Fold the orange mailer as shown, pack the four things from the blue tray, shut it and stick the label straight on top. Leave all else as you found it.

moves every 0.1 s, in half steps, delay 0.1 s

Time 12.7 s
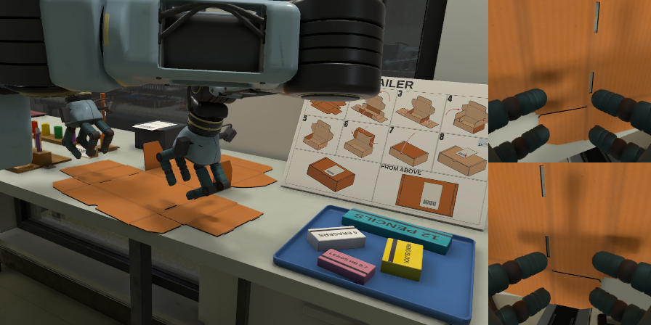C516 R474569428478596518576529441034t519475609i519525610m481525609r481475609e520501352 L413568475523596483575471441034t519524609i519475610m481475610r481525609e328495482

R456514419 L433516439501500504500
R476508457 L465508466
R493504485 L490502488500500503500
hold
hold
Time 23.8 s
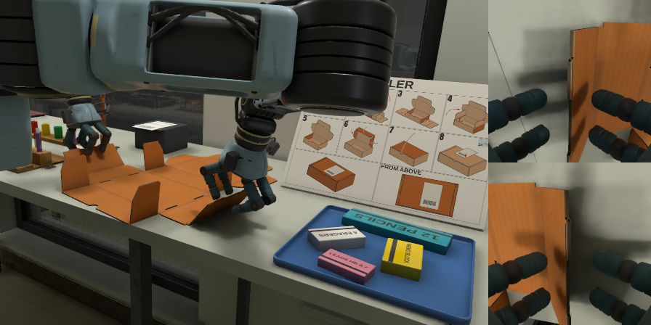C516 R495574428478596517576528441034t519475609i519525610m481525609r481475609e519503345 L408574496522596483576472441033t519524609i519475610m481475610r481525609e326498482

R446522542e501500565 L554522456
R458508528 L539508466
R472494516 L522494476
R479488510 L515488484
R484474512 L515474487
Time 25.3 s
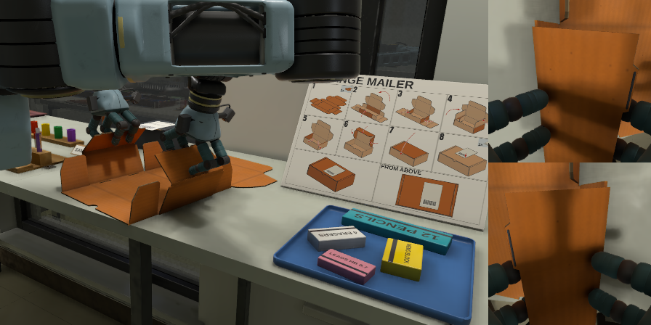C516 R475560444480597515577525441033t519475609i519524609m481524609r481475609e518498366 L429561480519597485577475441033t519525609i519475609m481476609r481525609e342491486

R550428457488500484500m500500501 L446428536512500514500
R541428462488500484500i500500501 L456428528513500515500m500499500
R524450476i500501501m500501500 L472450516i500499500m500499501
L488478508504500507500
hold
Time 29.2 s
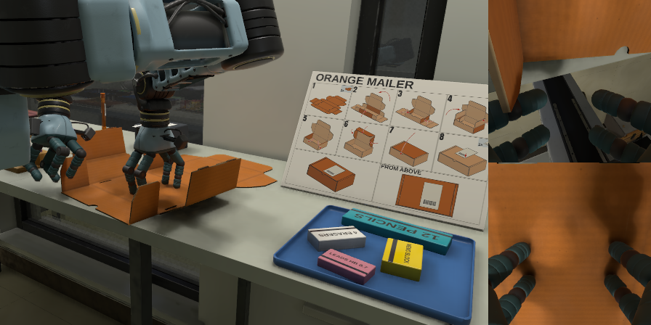C516 R455575459500600500439500421071t519456630i519544630m481543630r481457630e500496401 L410570439513589456580464452033t519525609i519475609m481475610r481525609e333497484

Rm500501501 L521482521499498496500
L524472524499498493500
Rt500502500 L529462530498496489500
L537458539497496487500
L547460552495496485500
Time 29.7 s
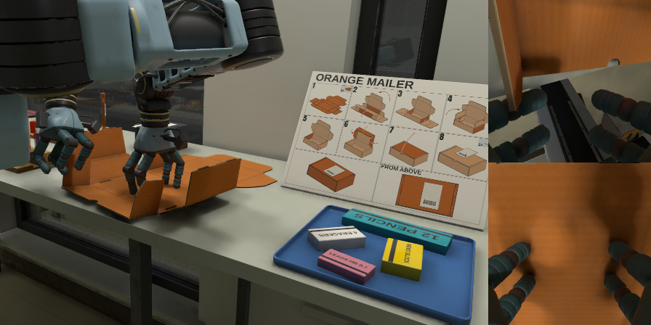C516 R455575459500600500439500421071t519456630i519543630m481543630r481456630e500496401 L414565444518588455579460454034t519525609i519475610m481475610r481525609e333496484

L554468559497498484500i500501500
L557482562498498486500
L554498559499500487500
Rt500503500 L546508553501500492500i500499501
L535514541503500495500
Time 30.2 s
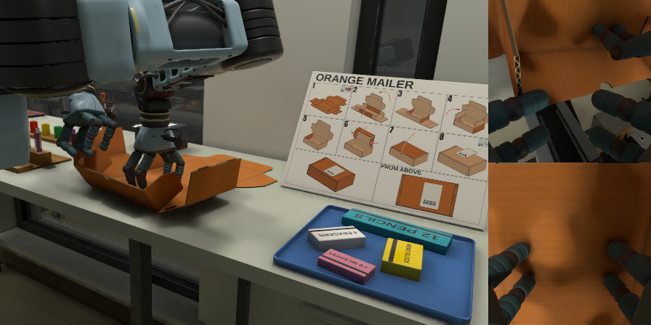C516 R455575459500600500439500421071t519456630i519543630m481543630r481456630e500496401 L424560454526585454576453456032t519525609i519477609m481475610r481525609e335496485

L522512526
R502514496m500502500 Li500497502
R503490495494500502500
R505460496488500508500
R506426498481500514500m500501500 Li500496502
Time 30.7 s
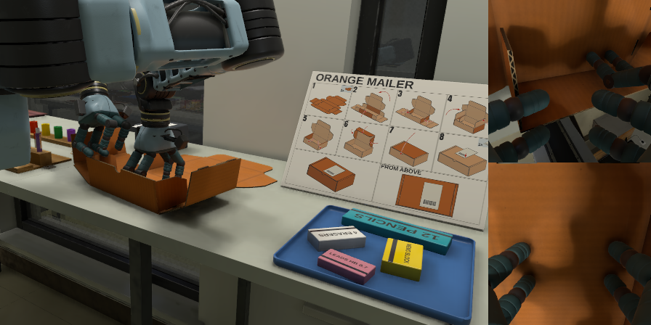C516 R455575459499600500439499421070t519457630i519543630m481544630r481456630e500496401 L428561460528585456575452455032t519525609i519477609m481475610r481525609e339497486

R502402496475500519500t500499500m500499500
R495410485470498523500t500498500i500500499 Li500496502
R486430472468498525500
R475462447476498518500 L499504498
R468490430
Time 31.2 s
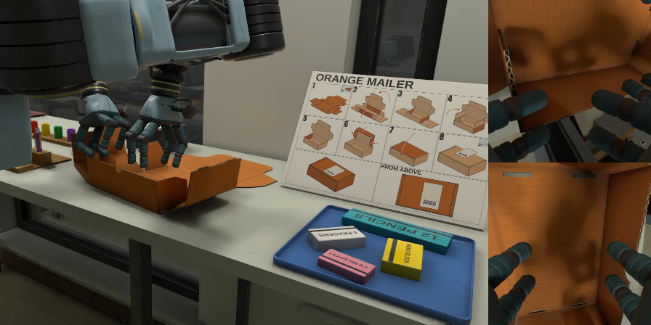C516 R454558456484597480441475423070t519457630i519543630m481544630r481456630e500493400 L428561460528585456575452455033t519525609i519475609m481475610r481525609e338497486

R469526434500500500500
R478552456508500493500 Li500496502
R487550476e505508496
R495530491 Li500496503e506496500
hold
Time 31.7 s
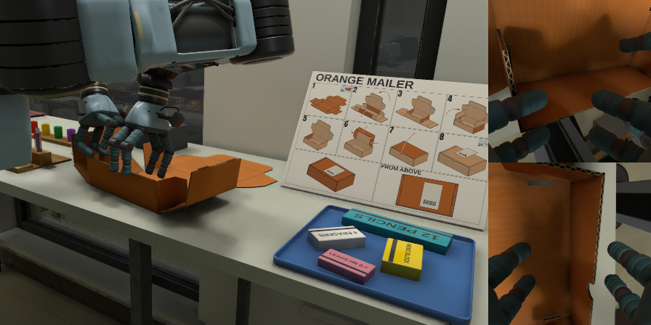C516 R449564446485597480441475423070t519457630i519543630m481544630r481456630e503495397 L428561460528585456575452455033t519525609i519475609m481475610r481525609e338497486

hold
hold
hold
Li500497502
R501510502
R505526506 L499506496
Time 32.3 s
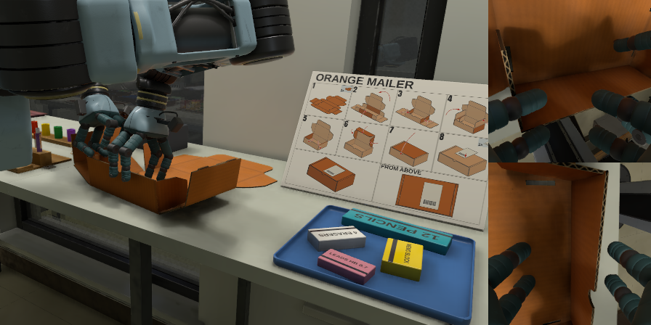C516 R449565446485597480441475423070t519457630i519543630m481544630r481456630e503495397 L428561460528585456575452455034t519525609i519475610m481475610r481525609e339496486

R509538511
R513540515
R513534515
R508528509
R503522503503502500500
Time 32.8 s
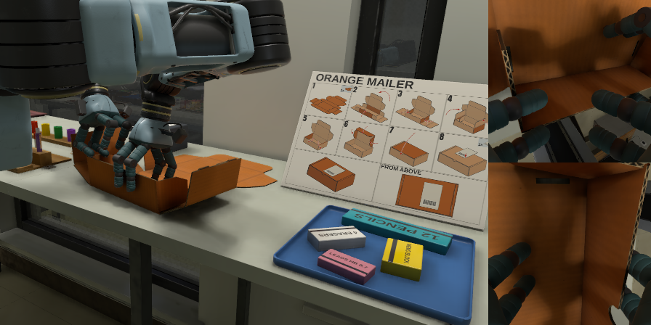C516 R451572449485597480441475423070t519457630i519543630m481544630r481456630e502499399 L428561460528585456575452455033t519525609i519475609m481475610r481525609e339496486

R500522500
R502522499500500500500m500498500r500499500 L501494502497500500500
R502522499r500498500 L507472508
Ri500500501r500497500 L510462512
Rt500497501m500497500 L508468509i500501499
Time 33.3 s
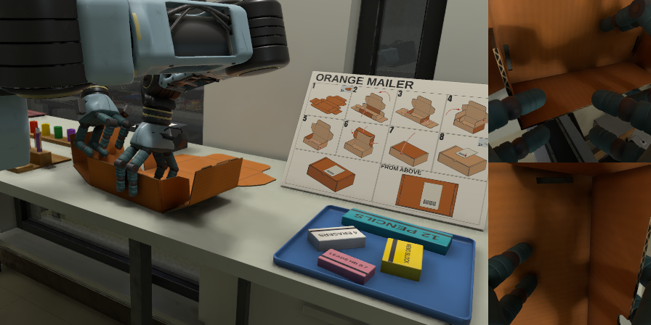C516 R452573449486598483440478423069t519458629i519544630m481545630r481459630e502499399 L428560460528585455575452455035t519525609i519473611m481475610r481525609e339496486

Rr500495501
Rt500496501 Li500502498
Ri500498500m500497500r500494501
Rt500495501m500497500
Rr500493501
Ri500498500
Rt500494501m500497501r500492501 L501502502
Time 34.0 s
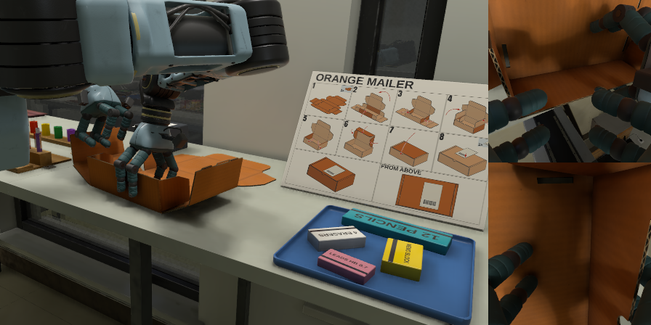C516 R452573449487598483440479423069t519458630i519543630m481543630r481459630e502498399 L429556461528585455575451455033t519525609i519475609m481475610r481525609e339495486

hold
Rt500494501r500491501
Rt500494501r500491500
Rt500494501
Rt500493501r500491500
Rt500493500 L504500507501500502500t500503503i500497503m500497503r500503503
Rr500490500 L512494538512502511500t500509507i500492507m500492507r500508507
Rm500498500 L520488572525504523500
Ri500500499 L527484598535506534500t500505504
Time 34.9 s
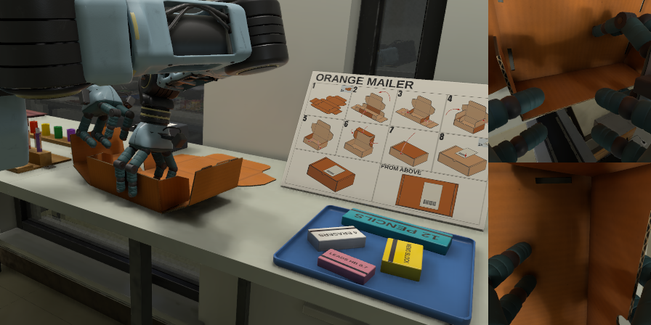C516 R451573449488598483440479423070t519457630i519543630m481543630r481458630e502498399 L430556464526587458576455453043t519530614i519471614m481471614r481529613e340495486

L531482608539506535500
L535490610535506534500e598462494
Rr500490499 L539498609532504531500
Rt500493500 L545510607526504527500
Rr500489499 L550522600521504524500
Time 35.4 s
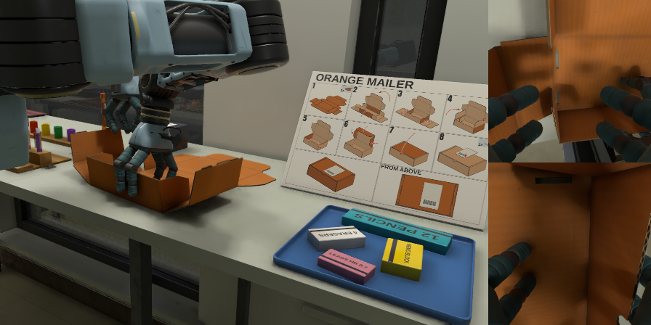C516 R451573449487598484440479423070t519457630i519543629m481543630r481457630e502498399 L437554489500598481581489442050t519533616i519467616m481467617r481533616e364487485

Ri500501501m500499500 L541550578514502517500
L529574552509502511500
L514566528
L506538513
Rt499493500i500499500r500489500
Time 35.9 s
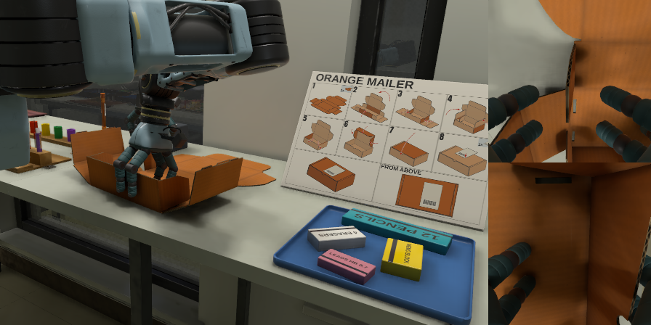C516 R452573449487598483440479423071t519457630i519544630m481544630r481457630e502498399 L442564500492599488581499441050t519533616i519467616m481467617r481533616e377494483

R502520499
hold
Rm500498500 Lt500495506i500506505m500506505r500494505
Ri500499500 Lt500491509
L501502502t500491508i500506504m500506504r500494504
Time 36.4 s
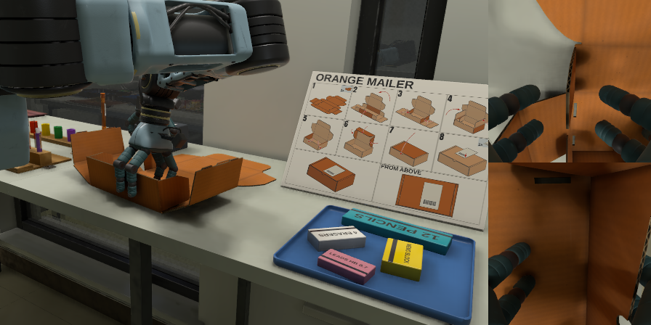C516 R451573449487598484440479423071t519456630i519544630m481543630r481457630e502498399 L442564500492599488581500441046t519531619i519469618m481469619r481531618e377494483

Lt500490507i500507504m500507504r500493504
Rt499493501 Lt500490506i500507504m500507504r500493504
Ri500499500 Lt500489505i500507503m500507503r500493503
Lt500486502i500508503m500507503r500493503
Li500509501m500504503r500494503
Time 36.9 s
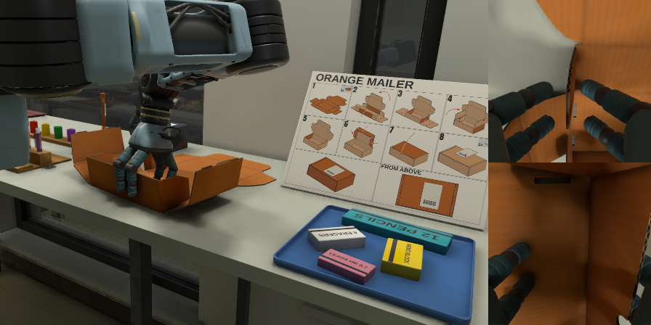C516 R451573449488598484440479423071t518456630i519544630m481543630r481456630e502498399 L442564500492599488581500441020t519515630i519478624m481479624r481521624e377494483

Li500510500m500501503r500497503
Lt500498500i500512498m500498503r500500503
Li500512498m500496504r500503504
Rr500491500 Li500512497m500496503r500505503
Lt500499500i500512497r500504503
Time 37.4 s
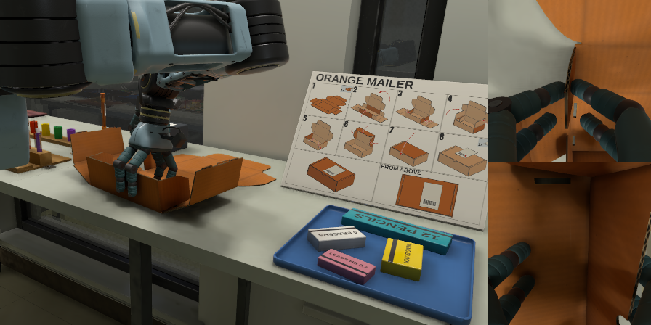C516 R451573449488598484440479423071t518456630i519543630m481543630r481456630e502498399 L442564500492599488581500441000t519508631i519491625m481478629r481519629e377494483

Lt500496499i500513495m500498501
Rt500494500 Lt500494498i500514493
Lt500491496i500514492
Rm500499501 Lt500488495
Lt500485493
L499500498503500500500
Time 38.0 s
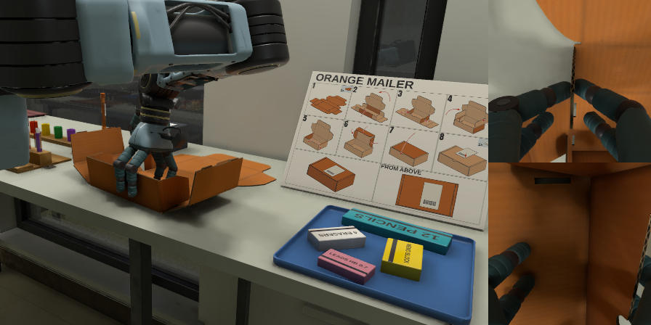C516 R451573449488598484440479423071t519456630i519543630m481544630r481456630e502498399 L443564500492599488581499441000t519509631i519496625m481476631r481523631e377494483

Rr500492500 L495496494506500498500
Rm500498500 L488490484509500495500
L482486470513500491500
Rt500494500 L473484460518500487500
L465488448519500486500
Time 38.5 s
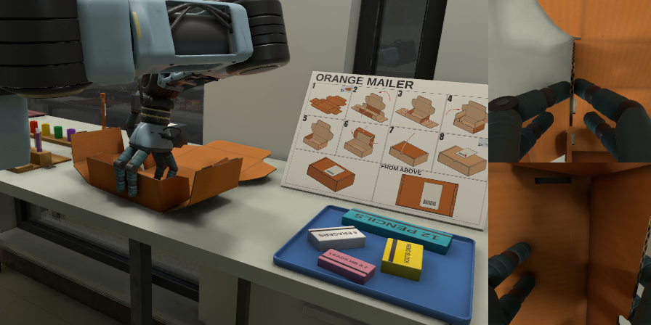C516 R452573449487598484440479423070t519457630i519543630m481544630r481456630e502498399 L441563497496600495581500441000t519509631i519495625m481476631r481523631e372491484

L459496443521500484500e429460504
Rm500497500 L459504440521500484500
Rt500493500 L459516443519500486500
L463526448518500487500
L468532454516500488500
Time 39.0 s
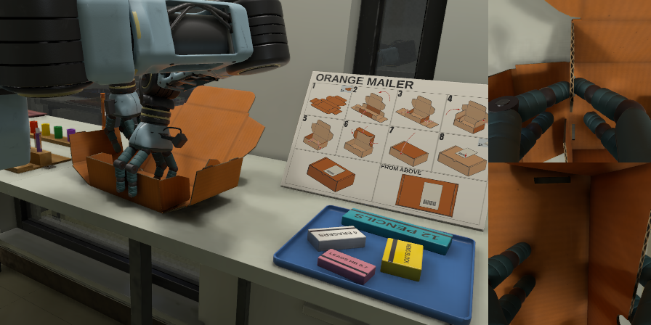C516 R451573449487598484440479422070t519457630i519543630m481543630r481457630e502498399 L433563487509599511581500441000t520508631i519495625m481476631r481523631e358483485

Ri500501500m500498500 L474534464513500491500
Ri500501500 L482530473509500495500
Ri500501500 L488522484
Ri500499500
Ri500499500 L497508497
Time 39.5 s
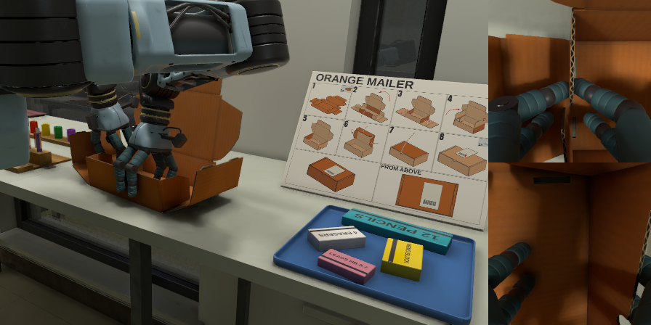C516 R451573449487598484440479422071t519456630i519544630m481543630r481456630e502498399 L429568480515597520580500441000t520508631i519495625m481476631r481523631e353483485

hold
hold
hold
L500506500
L500508500
L500510500
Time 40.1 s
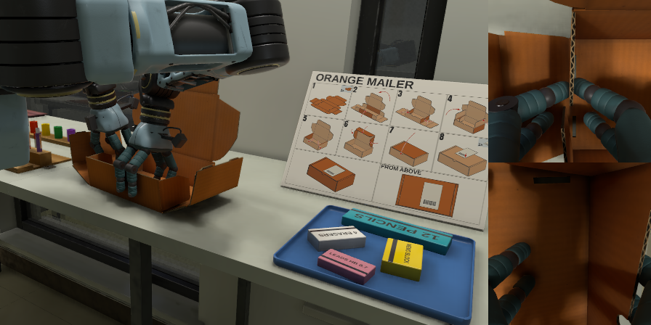C516 R451573449487598484440479422071t519456630i519543630m481543630r481456630e502498399 L429568480515597519580500441000t520508631i519495625m481476631r481523631e353483485

L498512501
Lt498498500
Lt497497500
Rm500499499 Lt497496499
Rt500495500 Lt497492497
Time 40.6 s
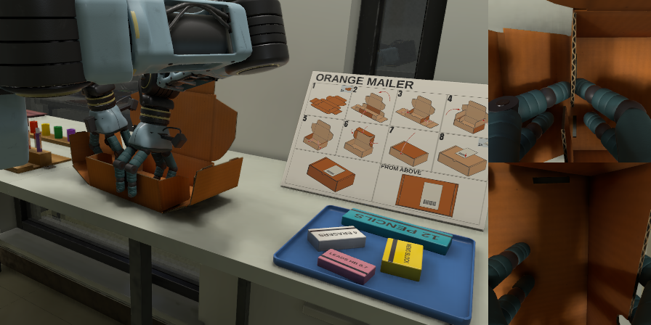C516 R451573449487598484440479422071t519456630i519543630m481543630r481456630e502498399 L428569480515597520580500441000t519510632i519496625m481476631r481523631e353484485

Rr500493500 Lt498488495
Rm500499500 Lt500485493i500510496m500509501r500493500
Lt501481489i500515491m500517495r500482494
Ri500501500 L501506502t502479487i500515491m500519493r500481493
Lt502477485m500518492r500482492
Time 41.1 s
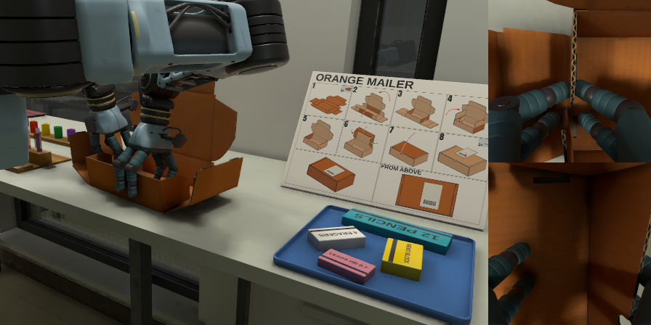C516 R451573449487598484440480422071t519456630i519543630m481544629r481456630e502498399 L428569480515597519581500441000t518508631i519495625m481486629r481513629e353484485

Rm500498501 L503506503500500500500t501476485m500517491r500483491
Lt500475484m500517490r500483490
Ri500499500 Lt500474484
Lt499475485
R503520500t500496501
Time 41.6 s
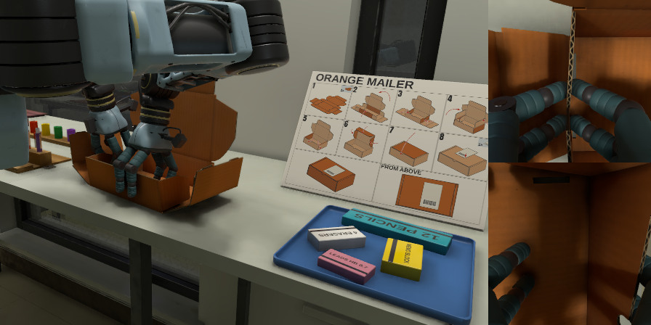C516 R451573449487598484440480422072t519456630i519544630m481544630r481456630e502498399 L428569480515597520580499441000t519505629i519493625m481492626r481506626e353484485

Rr500494501
hold
hold
R498496494t500507491m500499500r500512485
R495470488t500515483r500515483
R489436481t500515483r500515483
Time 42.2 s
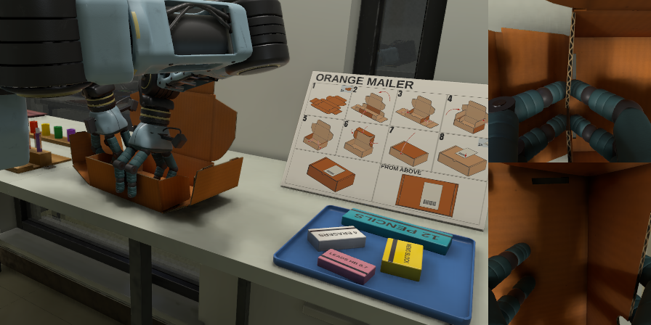C516 R451573448487598483441478423068t519460626i519544630m481544630r481461625e502498399 L429569480515597520580499441000t518505630i519492625m481492626r481506626e353484485

R482412473t500510488r500510489
R483410475t500502499i500489496m500489496r500504499
R493418482500496500500t500510497i500468486m500468486r500517493 L497504497
R518432490513472499500t500502497i500488484m500488484r500501497
R543448492526444499500t500500497i500495485m500495485r500498497
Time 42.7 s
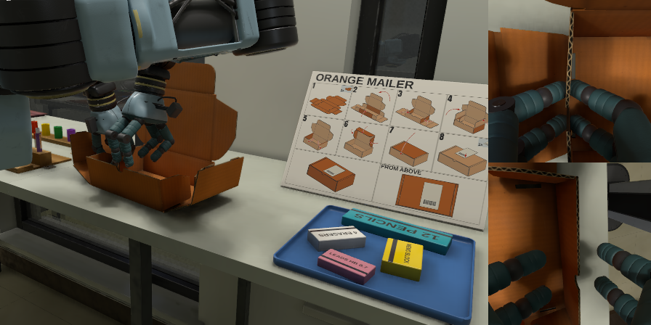C516 R450555445486598483444478420029t519478611i519523621m481523621r481481610e504490395 L429569480515597519580499441000t519505630i519492625m481492626r481506626e353484485

R560460490537424497500t500497498i500503489m500503489r500494499
R570468489539416496500t500504497i500502501m500503501r500504497
R575476488536412493500t500511494i500490500m500490500r500515491e538492428
R579484487531410489500t500501500i500499499m500499499r500501500
R580492489527410485500t500496502i500500495m500499495r500494502
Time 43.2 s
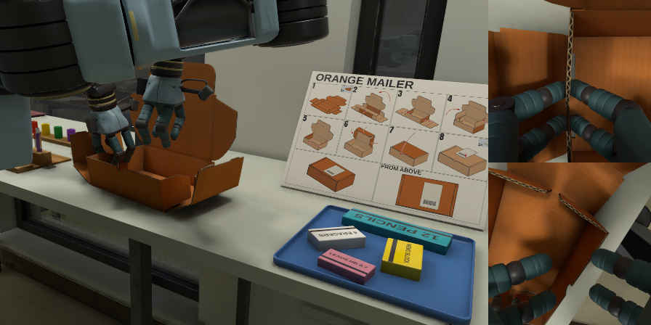C516 R465548443494600503500503400025t519481607i519522614m481522614r481484605e513488380 L429569480515597519580499441000t519505630i519492625m481492626r481506626e353484485

R582498487525410483500
R583500486524408482500
R586502483525410486500m500501499r500498501
R595508473531416502500
R605518459534426524500
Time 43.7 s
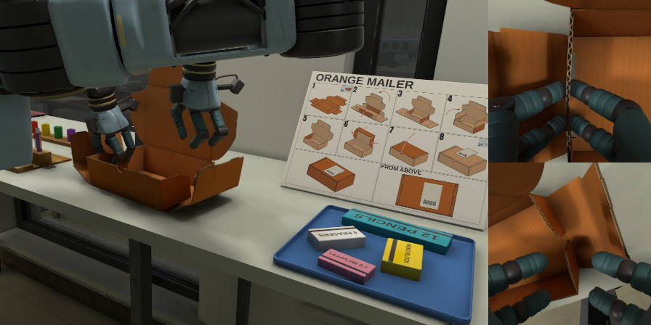C516 R481548441497598518557516419033t519475609i519525610m481525610r481475609e518491366 L429569480515597519580499441000t519505630i519492625m481492626r481506626e353484485

R606538448537440545500
R597558447537454558500
R566588464534474561500
R534604484526488551500
R510584496515496532500
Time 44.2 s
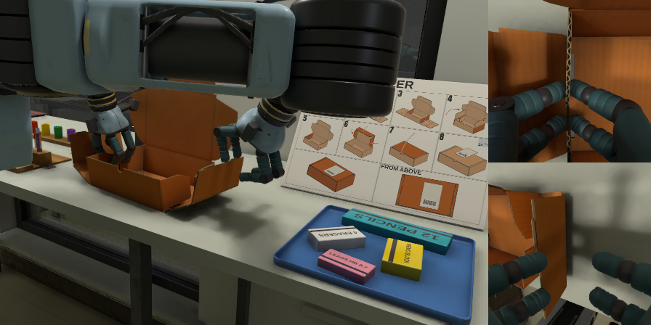C516 R500561432452580536565560454034t519475609i519525610m481525610r481475609e518504337 L429569480515597519581499441000t519505630i519492625m481492626r481506626e353484485

R500546500507500515500
hold
hold
hold
hold
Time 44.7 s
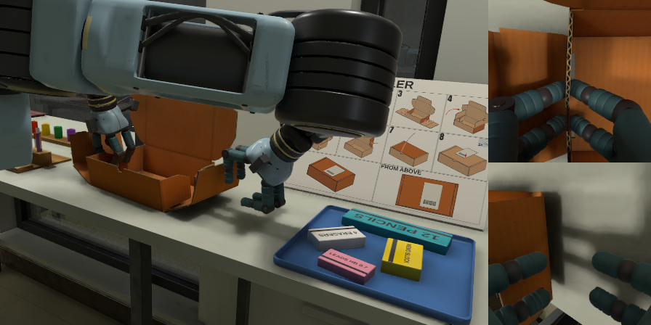C516 R500567432447576538561566456034t519475609i519525610m481525610r481475609e518506338 L429569480515597519581499441000t519505630i519492625m481492626r481506626e353484485

hold
R496498501
R494498502500498500500
hold
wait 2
R478492517506500498500e504490510
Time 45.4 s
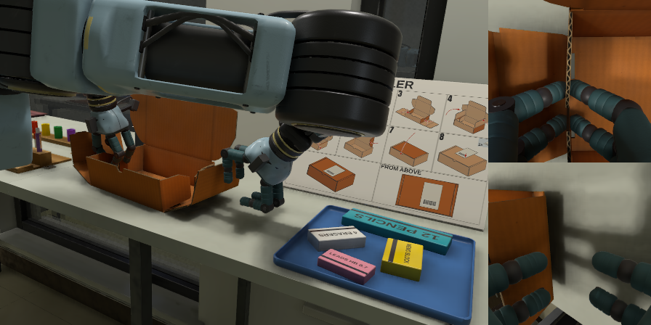C516 R499567432446576538562566456034t519475609i519525610m481525610r481475609e518506338 L429569480515597519581499441000t519505630i519492625m481492626r481506626e353484485

R458486534510500496500e503494516
R443478547515500493500e505494527
R438476551518498490500
R438472551521500487500
R437472549524500485500
